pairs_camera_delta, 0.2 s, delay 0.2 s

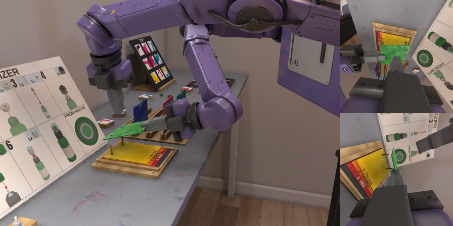R -60 34 869, -90 18 39, -28 -93 -22, 1. L -128 -14 815, 10 82 57, -95 -9 30, 0. Base. Camera 1273, -1 -95 -32

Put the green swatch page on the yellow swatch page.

R: position x=-1 y=+15 z=+1 rotation rx=+0.4 ry=-0.3 rz=+0.9 grip=-1 | L: position x=+0 y=+0 z=+0 | base forward=+0 left=+0 turn_left=+0.0
